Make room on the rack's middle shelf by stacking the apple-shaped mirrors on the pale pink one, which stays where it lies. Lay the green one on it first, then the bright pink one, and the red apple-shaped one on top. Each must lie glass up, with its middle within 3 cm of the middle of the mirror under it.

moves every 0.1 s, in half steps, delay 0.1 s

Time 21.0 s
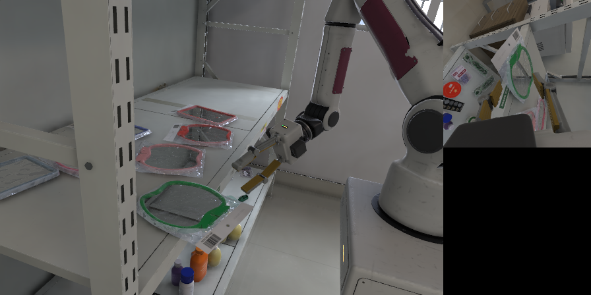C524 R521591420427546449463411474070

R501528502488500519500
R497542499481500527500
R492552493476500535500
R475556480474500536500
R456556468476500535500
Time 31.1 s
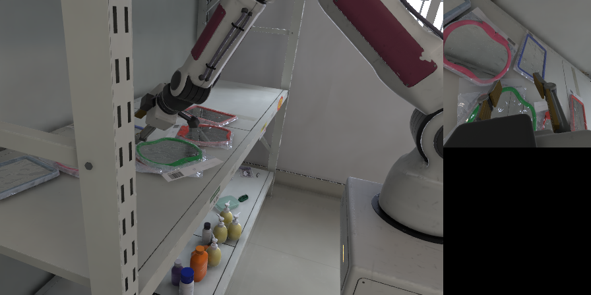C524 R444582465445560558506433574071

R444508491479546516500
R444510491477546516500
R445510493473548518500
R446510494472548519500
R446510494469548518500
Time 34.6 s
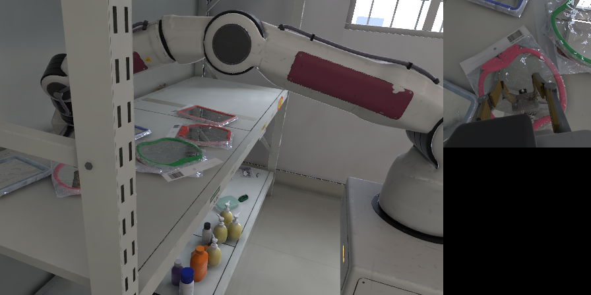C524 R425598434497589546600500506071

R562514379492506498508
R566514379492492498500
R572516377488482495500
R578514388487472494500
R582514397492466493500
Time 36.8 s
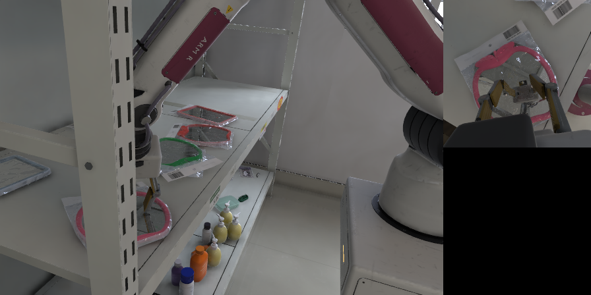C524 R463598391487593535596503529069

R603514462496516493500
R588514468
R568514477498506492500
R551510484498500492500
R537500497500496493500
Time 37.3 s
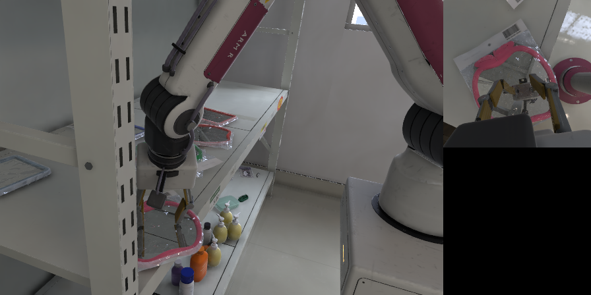C524 R479598384490594534598503521069

R532488507502488492500
R543476519507474489500
R555466524513456486500
R568464509520438482500
R572468489526426478500
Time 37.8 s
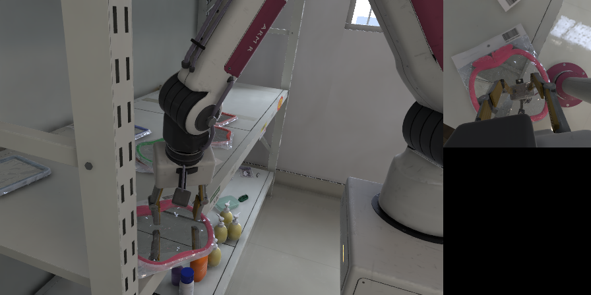C524 R488595386491593535593496536070

R565474460536422475500
R555478443544424472500
R541482430550426471500
R530484427554430473500
R522488430556432472500
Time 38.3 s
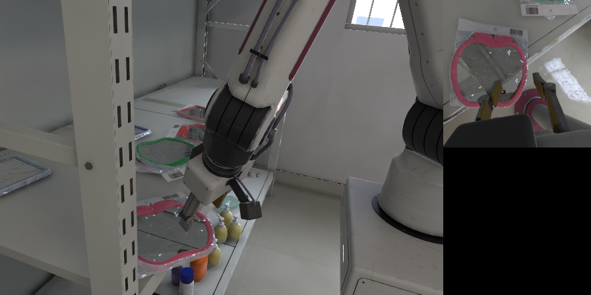C524 R500590376483582555557463573070

R518494434558432473500
R513500442559432470500
R510506446557432467500
R506510443554434466500
R504512440553434465500
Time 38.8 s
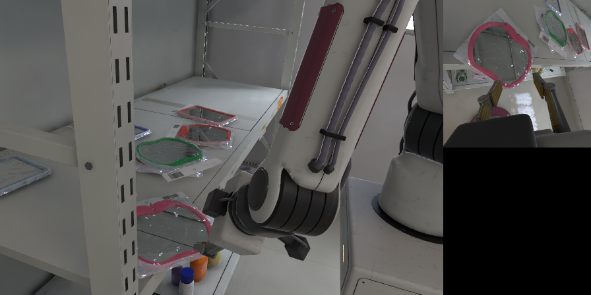C524 R502590364468562572511427568069

R502510439549438469500
R502508443545446474500
R500506456536458482500
R501504469527470487500
R500502484
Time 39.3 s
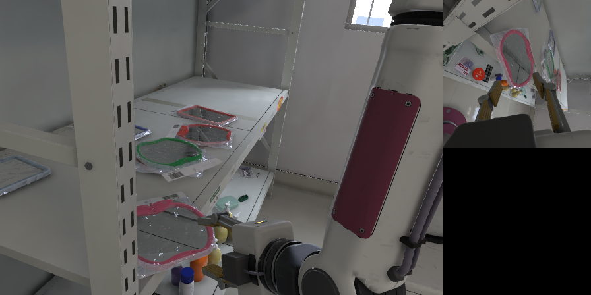C524 R503591355452548573478412543070

R500500493508492498500
hold
hold
hold
R502510499505500504500
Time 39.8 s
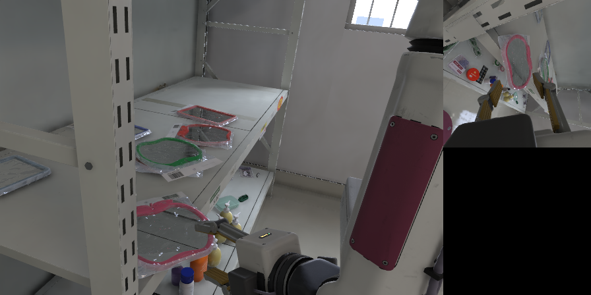C524 R503591353449545573474411537070

R504520500512500509500
R505536501523500517500
R506548506534500522500
R496558521538500526500
R482560541538500526500
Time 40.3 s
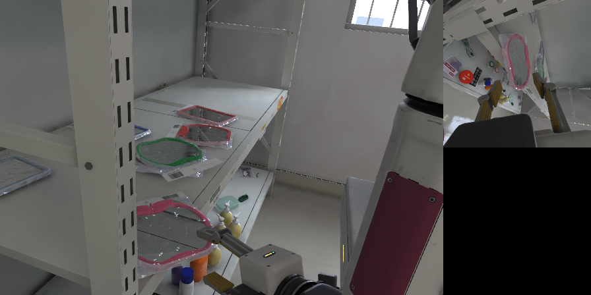C524 R503597354446531578482405526070

R467550558530500520500
R457534566
R460518562507498505500
R468508549501498502460
R480504530500498500460
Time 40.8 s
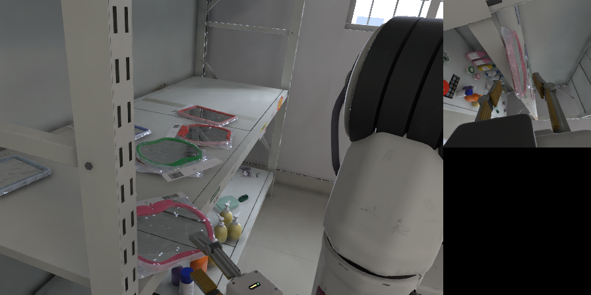C524 R496605365444512582493401510070

R490502515500500500460
hold
R499500503500500500460
R500500500500500500460
R500500500500500500473
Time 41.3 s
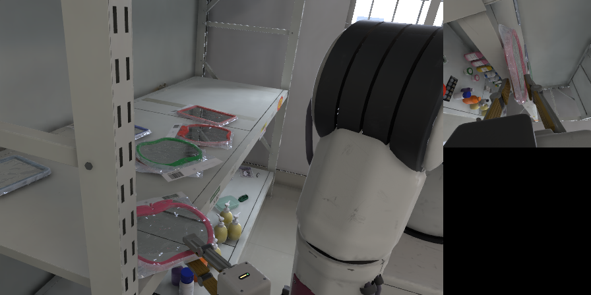C524 R495605367444512582493401510018

R500500500
hold
R500492500
R500478500
R500452500
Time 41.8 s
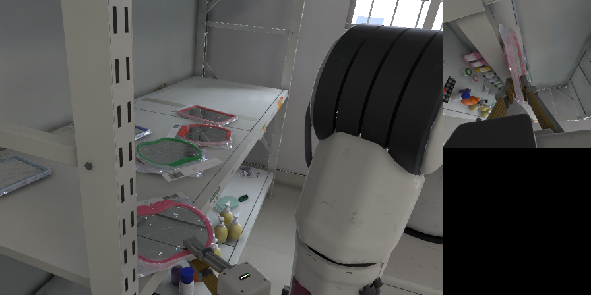C524 R495604367443510582494401509017

R500424500
R498408501
R499406503
R499428503
hold
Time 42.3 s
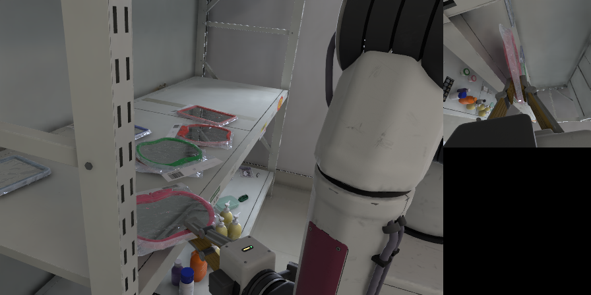C524 R495588368444513581492401511015

R500482500
hold
R500498500501500502500
hold
R499498503
R500496516500502500500
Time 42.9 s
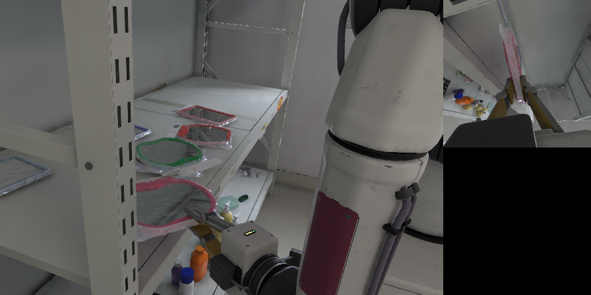C524 R495586368444512582493401510015

R500494537500506500500
R502492571499512498500
R502490600499518498500
R501482633496522498500
R499474655494526497500
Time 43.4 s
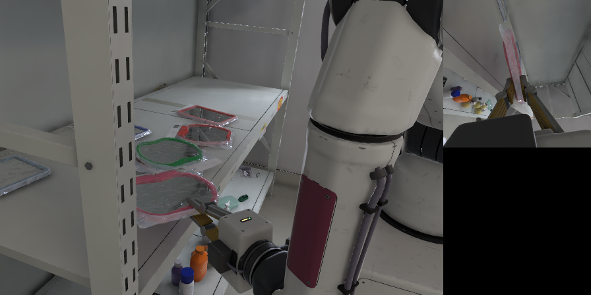C524 R495585379449514585493401511015

R490464667488526495500
R482460672485528495500
R472462671484530496500
R463468672484532496500
R457476670486534496500
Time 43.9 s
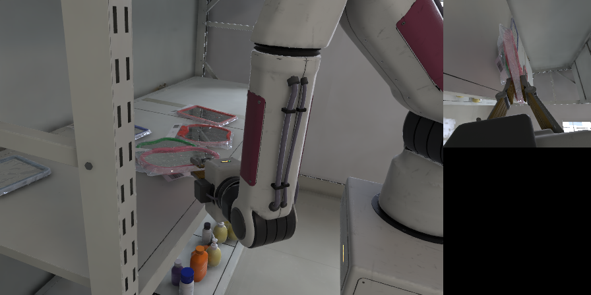C524 R491578415469524592492403523015

R452480669489538497500
R441482661495542499500
R431482644498544501500
R421488594503542501500
R420500542505536501500
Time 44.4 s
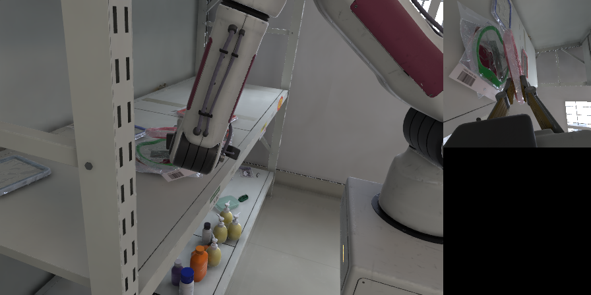C524 R482574443494530595498404529015

R438530504
R463558491
R485566495503502501500
R496554498500500500540
R499532498500500500540
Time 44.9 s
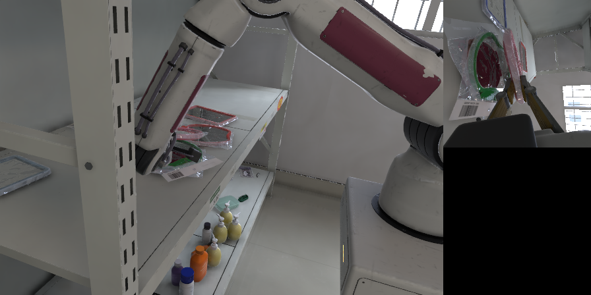C524 R473582446506527596502404527015

R500516500498500501540
R500506500500500500540
R500500500500500500540
R500498500500500500540
R500500500500500500536
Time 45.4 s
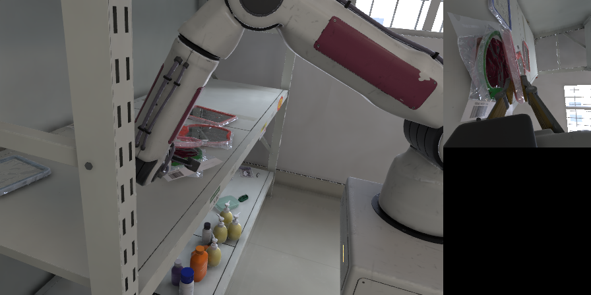C524 R472585446507528596502404527039

hold
R500502500497500499500
R500506504479500500500
R501512509460500502500
R501516513440500504500
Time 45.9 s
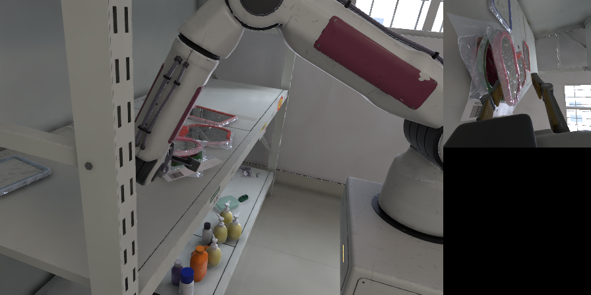C524 R472585446507532595502405532063

R502518511429500504500
R500516504427500505500
R498512497429500504500
R497510483440500504500
R495506471455500505500
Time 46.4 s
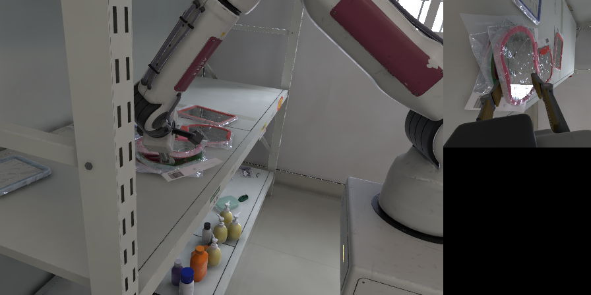C524 R473589447506570571504429570063

R495506455472500504500
R495502443
R496494438
R496484438
R497484455499500498500
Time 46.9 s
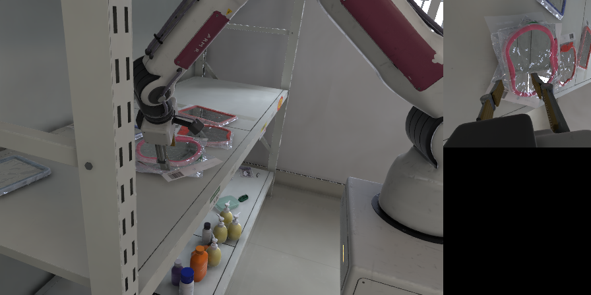C524 R472588437504581559506441581063

R499490475
hold
hold
hold
R505488509503498505508
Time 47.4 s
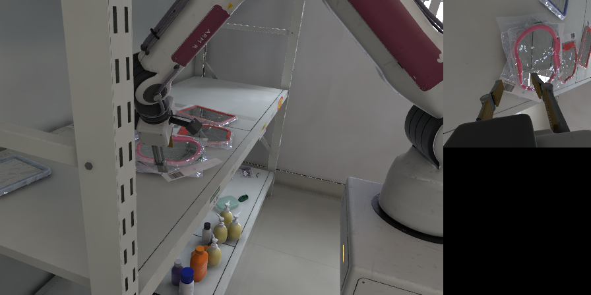C524 R472587434504581559505441581063

R508476521508496509500
R513464543512494521500
R515460563515494530500
R517464578513494539500
R515472579511494542500
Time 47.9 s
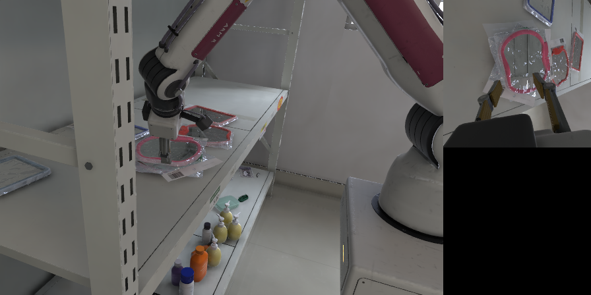C524 R474581444489575565513436576071

R515480579503496542500
R515490574498498540500
R515496574492500539500
R517502573489500537500
R519504572488502535500
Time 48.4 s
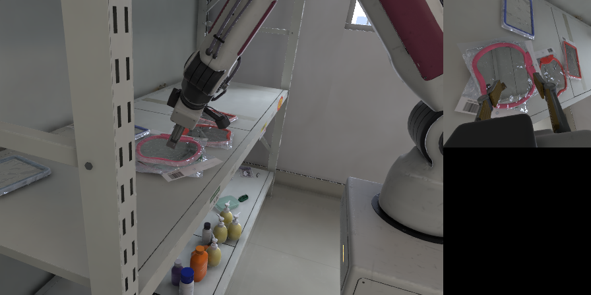C524 R477579459468571563529444578071

R520506574486502531500
R520506574485504530500
R522506578484504528500
R519506577484504528500
R519506577484504525500
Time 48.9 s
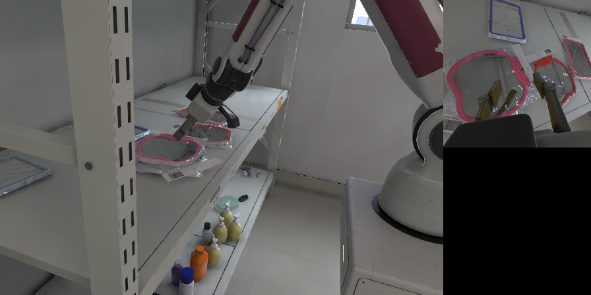C524 R481580472457570557540458581071

R515506574483504523500
R514504573481504520500
R513506571480504518500
R512508574480506514500
R512510574478508510500
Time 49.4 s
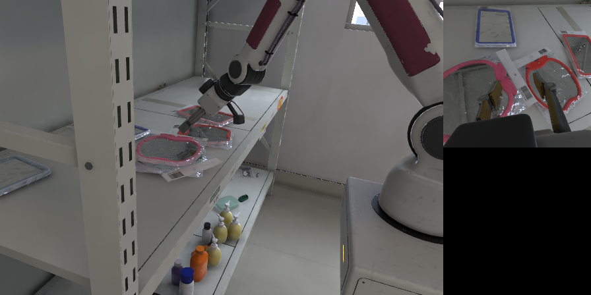C524 R484581487449570550547474584071

R516512581477516504500
R521514589476526498500
R523514595476534495500
R525516596474544492500
R529514594474552492500
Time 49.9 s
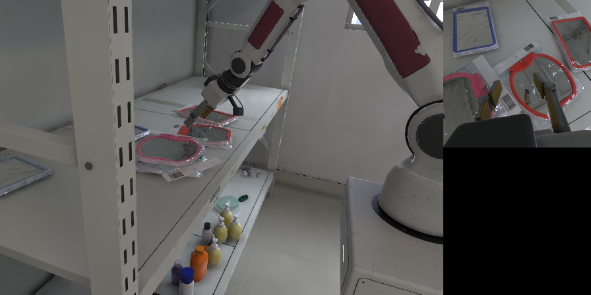C524 R487584504457578546561487578071

R531516590473558490500
R530516580472560491500
R523518560469558495500
R514522536473546497500
R506522518478534499500
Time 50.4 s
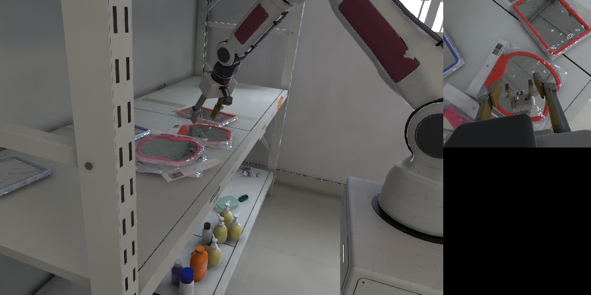C524 R493588518479589540587498549071

R501516506487518501500
hold
hold
hold
hold
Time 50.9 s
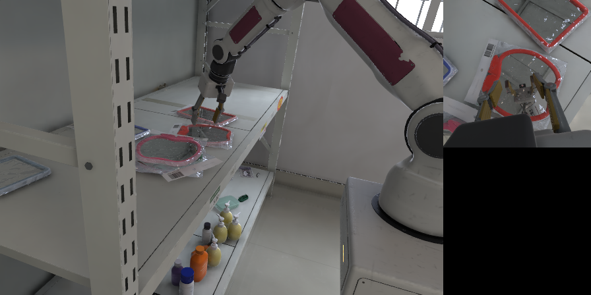C524 R493590519481591538590500544071

R499526503
R500550504
R500564504
R501554502
R509534499500502500500
R520518498
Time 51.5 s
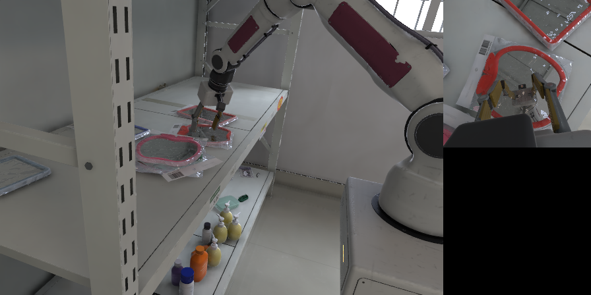C524 R493598519481591538590500544071

R539514496499504498500
R560514493496506498497
R582514490495508496508
R602514489494510497500
R616514489494512497500
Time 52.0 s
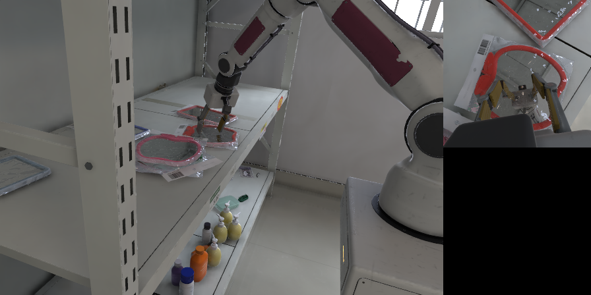C524 R503598519482591538591500541070

R618514488494512497500
R607514489494512497490
R593514493495512496509
R570514494495510496500
R554512497
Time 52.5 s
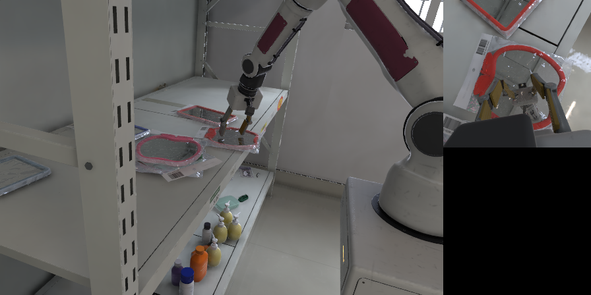C524 R522598518486592537594501534069

R535500496497508499500
R527488494499510503500
R527474487505518513500
R531462482510524525500
R532466479509524527500
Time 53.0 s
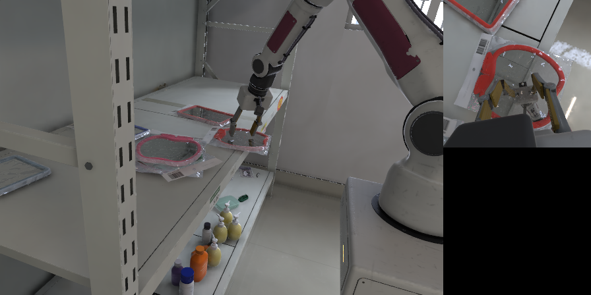C524 R528596516485591539596504527070

R526476485507518524500
R520486491506514518500
R518492492505510513500
R516494491503510512500
R514496488503508512500
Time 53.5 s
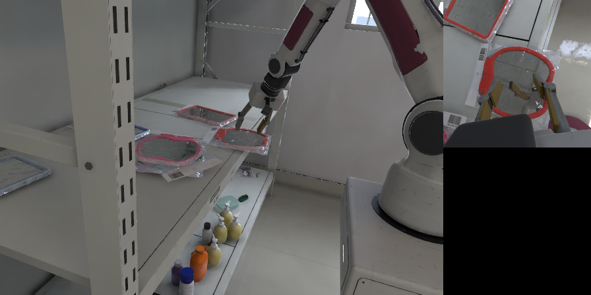C524 R533592514478586546597517516070

R512494489501508513500
R512494489501508513500
R511492491502508515500
R513494490501508513500
R519494489503510517500
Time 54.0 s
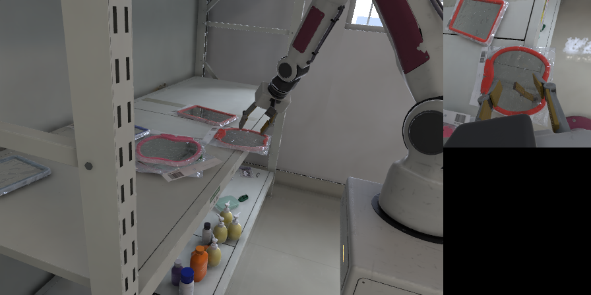C524 R535591511472583549596526510070

R535492480502514531500
R553490467500520548500
R567494457495526563500
R572500449487528574500
R568506447482528577500
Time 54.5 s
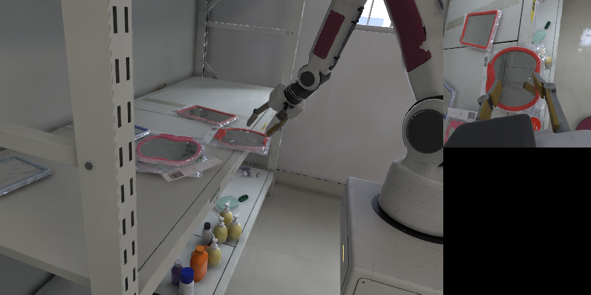C524 R544589506458574553587550499070

R564508447478526582500
R553506451478522575500
R546506460480520569500
R535504468483514554500
R528506477488510539500
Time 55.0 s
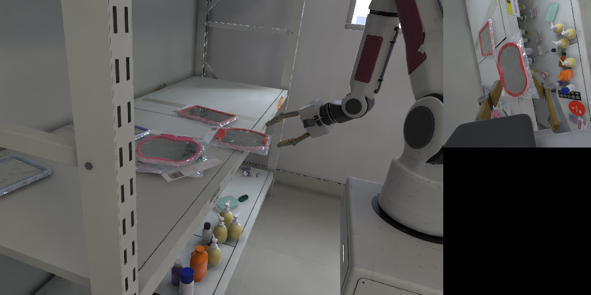C524 R556591496433551554546585476070

R518502487493506525500
R510502494
hold
hold
hold
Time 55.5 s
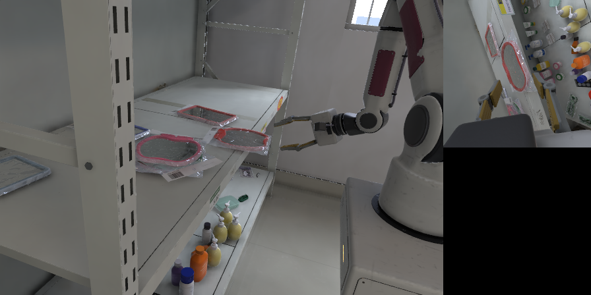C524 R558591494429545554536589473070

R502508499503500505500
R501518497508500509500
R499532498514500520500
R497544499520500527500
R489552509524500534500
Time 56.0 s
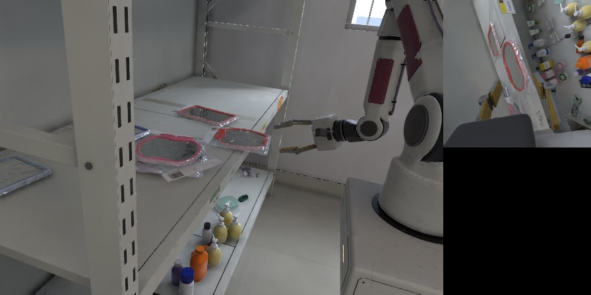C524 R558596494425534557527594480070

R469558522528500537500
R449554536526500533500
R435542544
R435526544
R448510537503500505500
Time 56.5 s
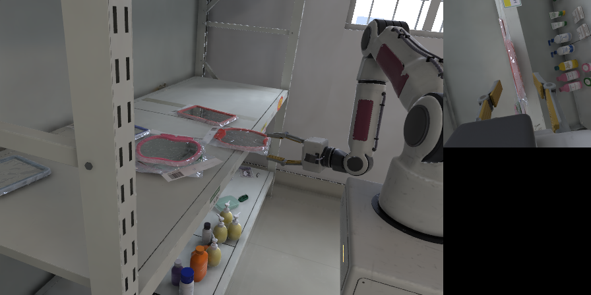C524 R549604501421513560511599492070

R462504526501500502460
R480500514500502500460
R491500505500502500460
hold
R500500500500500500500
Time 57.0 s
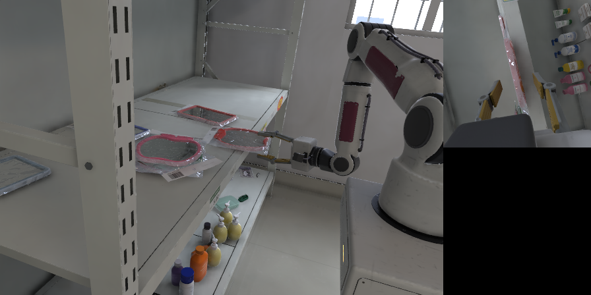C524 R545605504421512560510599493056

R500500500500500500460
R500500500500500500468
hold
hold
hold
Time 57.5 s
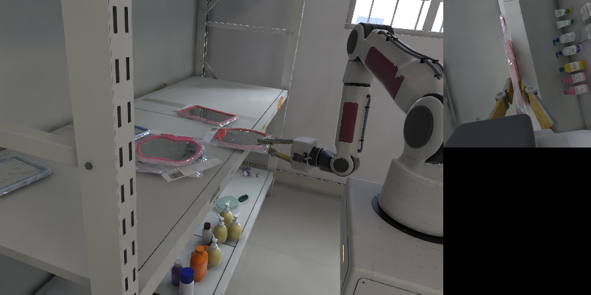C524 R545604504421510560509599494017

R500496500
R500478500
R498450501
R498414501
R498392501
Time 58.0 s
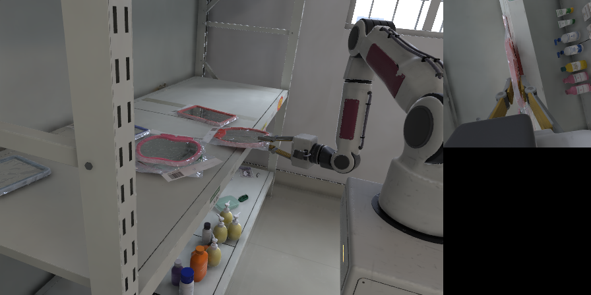C524 R545599504421512560510599493015

R498384501
R500406500
R500442500
hold
R500492500
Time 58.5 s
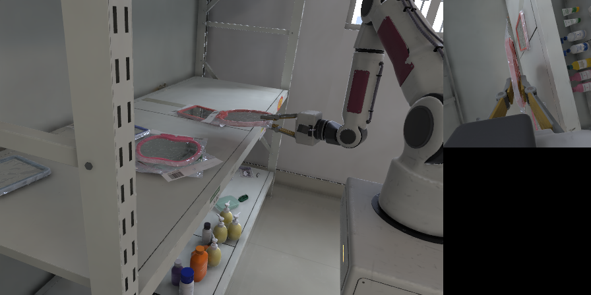C524 R544582504421513560510599492015

hold
hold
R489494493500494500500
R473488481499490498500
R446480462497480495500
